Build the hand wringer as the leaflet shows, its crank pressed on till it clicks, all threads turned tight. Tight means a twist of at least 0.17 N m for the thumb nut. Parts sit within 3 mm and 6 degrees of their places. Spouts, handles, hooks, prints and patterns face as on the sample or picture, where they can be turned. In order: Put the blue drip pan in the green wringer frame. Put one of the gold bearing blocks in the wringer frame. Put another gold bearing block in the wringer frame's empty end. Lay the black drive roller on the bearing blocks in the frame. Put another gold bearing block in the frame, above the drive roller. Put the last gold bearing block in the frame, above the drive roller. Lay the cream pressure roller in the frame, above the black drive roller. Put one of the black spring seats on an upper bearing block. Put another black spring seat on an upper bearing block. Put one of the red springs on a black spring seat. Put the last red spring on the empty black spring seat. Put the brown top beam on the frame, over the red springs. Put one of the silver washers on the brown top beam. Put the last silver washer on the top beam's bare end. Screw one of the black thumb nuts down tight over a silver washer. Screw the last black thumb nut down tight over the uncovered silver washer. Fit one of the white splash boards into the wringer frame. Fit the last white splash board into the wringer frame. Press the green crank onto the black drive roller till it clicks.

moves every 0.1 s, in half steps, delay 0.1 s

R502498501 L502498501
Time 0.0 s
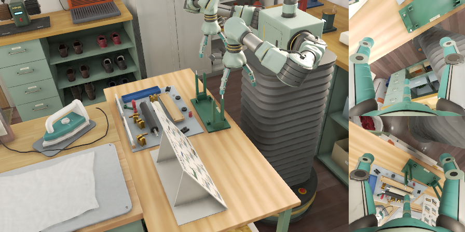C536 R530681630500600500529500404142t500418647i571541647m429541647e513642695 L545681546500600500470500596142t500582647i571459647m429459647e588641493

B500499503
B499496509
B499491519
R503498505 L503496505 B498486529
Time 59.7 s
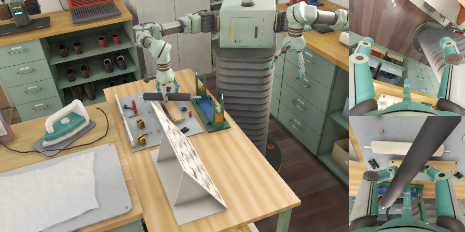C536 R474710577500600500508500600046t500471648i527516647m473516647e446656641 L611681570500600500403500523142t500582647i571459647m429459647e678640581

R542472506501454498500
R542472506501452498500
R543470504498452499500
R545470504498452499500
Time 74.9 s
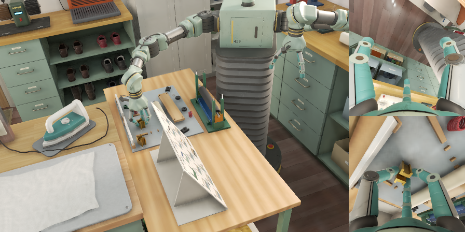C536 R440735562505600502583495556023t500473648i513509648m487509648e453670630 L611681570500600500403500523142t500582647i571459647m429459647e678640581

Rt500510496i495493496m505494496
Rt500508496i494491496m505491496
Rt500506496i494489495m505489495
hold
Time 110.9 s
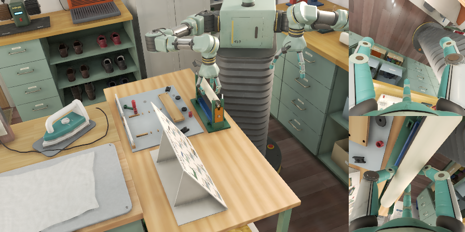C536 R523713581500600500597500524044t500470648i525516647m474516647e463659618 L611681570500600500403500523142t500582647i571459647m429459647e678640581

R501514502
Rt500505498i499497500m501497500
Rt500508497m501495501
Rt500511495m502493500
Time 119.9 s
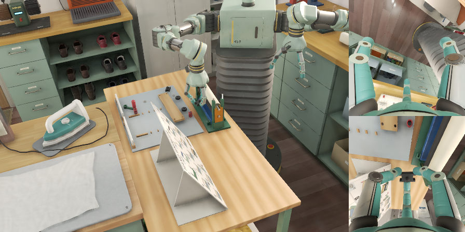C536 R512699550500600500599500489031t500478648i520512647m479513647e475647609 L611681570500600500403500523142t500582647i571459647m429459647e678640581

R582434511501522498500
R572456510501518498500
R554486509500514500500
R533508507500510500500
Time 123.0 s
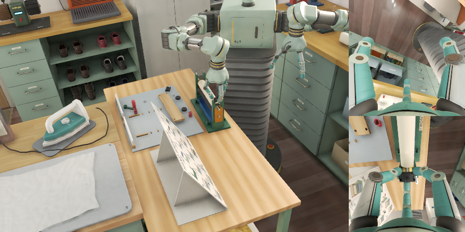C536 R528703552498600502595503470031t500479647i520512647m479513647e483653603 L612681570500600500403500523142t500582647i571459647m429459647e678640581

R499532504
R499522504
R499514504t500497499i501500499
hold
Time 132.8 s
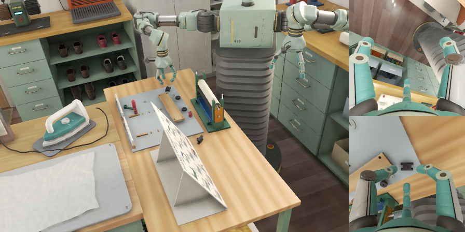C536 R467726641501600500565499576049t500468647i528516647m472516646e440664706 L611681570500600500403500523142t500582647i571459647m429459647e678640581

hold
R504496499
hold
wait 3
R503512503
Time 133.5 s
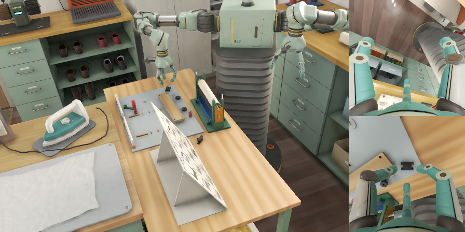C536 R468726640501600500565499576049t500468647i528516647m472516646e439664705 L611681570500600500403500523142t500582647i571459647m429459647e678640581

R503528503499500502500
R503546503
R501552502
R501548502
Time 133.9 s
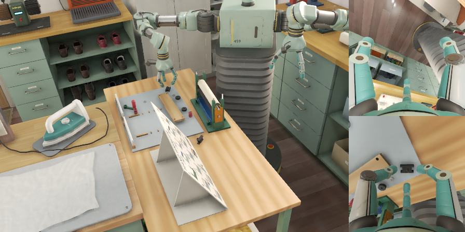C536 R468732641500600500565500576049t500468647i528516647m472516646e439664705 L611681570500600500403500523142t500582647i571459647m429459647e678640581

R501538502
R502526501
R502516501
hold
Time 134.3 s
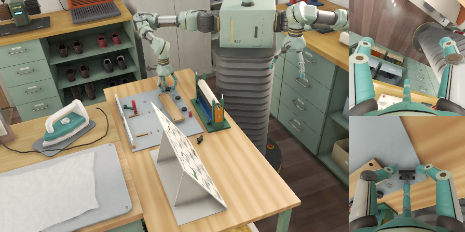C536 R468739641500600500565500576049t500468647i528516647m472516646e439665703 L611681570500600500403500523142t500582647i571459647m429459647e678640581

hold
hold
Rt500504501i497499501m503499501
hold
Rt500505500i497499501
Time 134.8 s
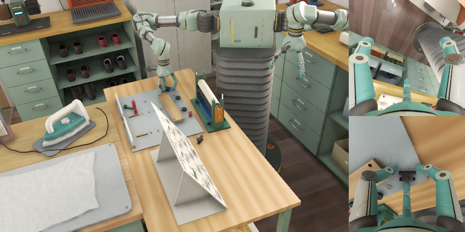C536 R468739641500600500565500576045t500471647i527516647m474515647e439665703 L611681570500600500403500523142t500582647i571459647m429459647e678640581

Rt500506499i497498500m504498500
Rt500505499i496498500m504497500
hold
Rm504498499
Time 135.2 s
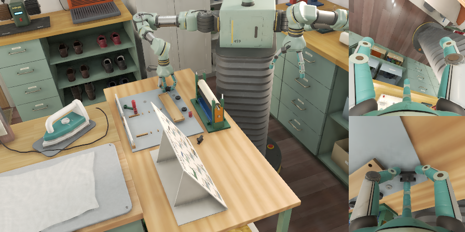C536 R468739641500600500565500576037t500476647i525514648m478513647e439665703 L611681570500600500403500523142t500582647i571459647m429459647e678640581

Rt500501500
hold
Rt500501500m503498499
Rt500502500m503497499
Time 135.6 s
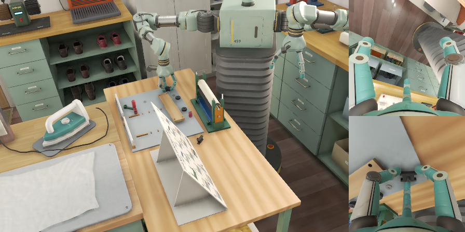C536 R468739641500600500565500576035t500477647i525514648m479513647e439665703 L611681570500600500403500523142t500582647i571459647m429459647e678640581

Rm504496499
Rm504496499
Rt500502499
R501490502t500503498m504496498
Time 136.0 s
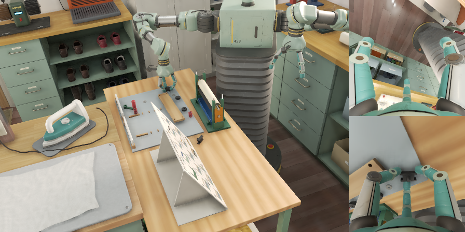C536 R468739641500600500565500576034t500477647i525514648m480512647e439665703 L611681570500600500403500523142t500582647i571459647m429459647e678640581

R501476502502498501500
R501456502502496499500t500500499m500500499
R504440501503490497500i498499500
R507432496501478496500t500500501i497499500m501500499
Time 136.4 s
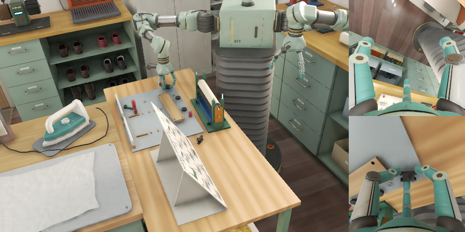C536 R468733641501600501563499577035t500477646i524514648m479512647e439664704 L611681570500600500403500523142t500582647i571459647m429459647e678640581

R513434491501466496500t500501501m503499499
R517440484501456498500t500502501i497498499m504498499
R519444478501454498500t500503500
R519448470500454500500
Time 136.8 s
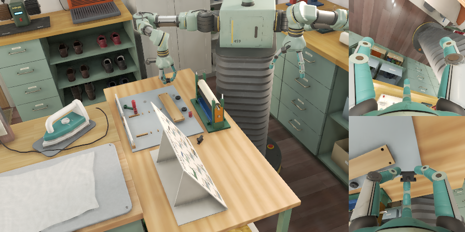C536 R470722638502600502544497590033t500477648i523513648m479512647e438663701 L611681570500600500403500523142t500582647i571459647m429459647e678640581

R517450463498454501500
R517452455498454501500
R517454453498454501500
R527456456498454501500
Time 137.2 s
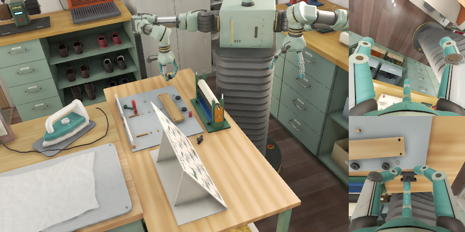C536 R472714631501600501518499598033t500478648i523512648m480512647e437662691 L611681570500600500403500523142t500582647i571459647m429459647e678640581

R536458462497454503500e498482433
R544460469498454501500e501476432
R548460470499454502500
R549460472500454500500
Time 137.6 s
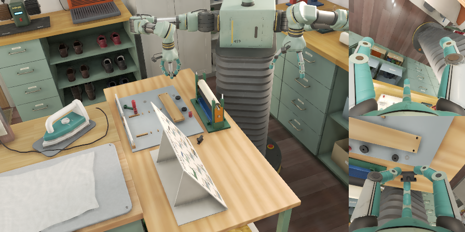C536 R479708624500600500489500599033t500478648i523512648m480512647e437659679 L611681570500600500403500523142t500582647i571459647m429459647e678640581

R549462472500454500500
R551462475498454499500
R552462477500454500500
R553460482500454500500
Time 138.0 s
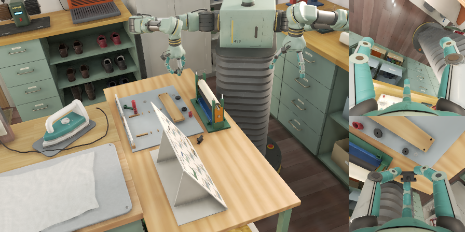C536 R487701619500600500462500593033t500478648i523512648m480512647e438654668 L611681570500600500403500523142t500582647i571459647m429459647e678640581

R554460484500454500500
R554460486498454499500
R555462489500454500500
R555462491500454500500
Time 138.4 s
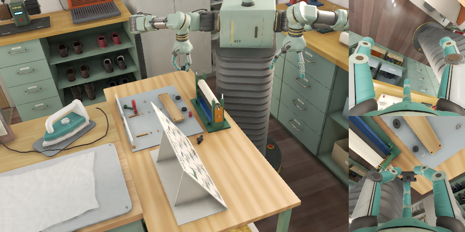C536 R497695616499600499438500579033t500478648i523512648m480512647e441649657 L611681570500600500403500523142t500582647i571459647m429459647e678640581

R555464491500454500500
R553466488501454498500
R552468484501454498500
R552474479501454498500
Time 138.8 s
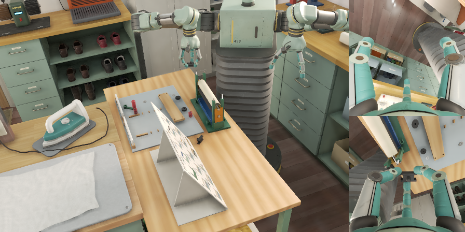C536 R506689614500600500419500558033t500478648i523512648m480512647e446644647 L611681570500600500403500523142t500582647i571459647m429459647e678640581

R551482475500454500500
R542496477500460500500
R532510482500466500500
R517518490498476499500
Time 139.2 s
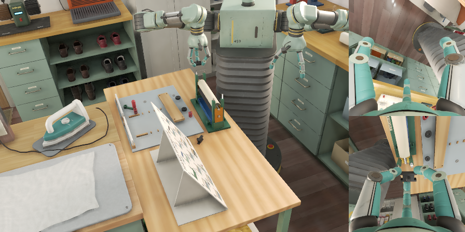C536 R513688610500600500407500536033t500478648i523512648m480512647e451641638 L611681570500600500403500523142t500582647i571459647m429459647e678640581

R509518496498482499500
R502512501498488499500
R501506502
hold
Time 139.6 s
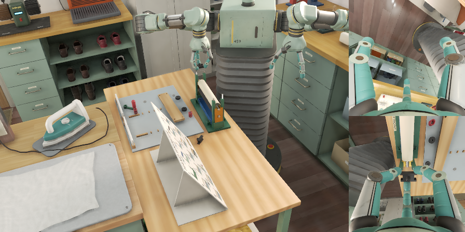C536 R514691609500600499404500528033t500478648i523512648m480512647e451643637 L611681570500600500403500523142t500582647i571459647m429459647e678640581

R501500502
hold
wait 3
R501498502500498500500
hold
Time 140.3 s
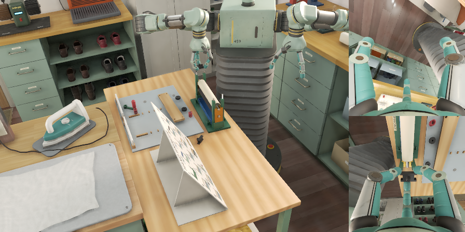C536 R514691609500600499404500527033t500478648i523512648m480512647e451643637 L611681570500600500403500523142t500582647i571459647m429459647e678640581

hold
hold
R501502504495504496500
R500508508491506493500
R500512508
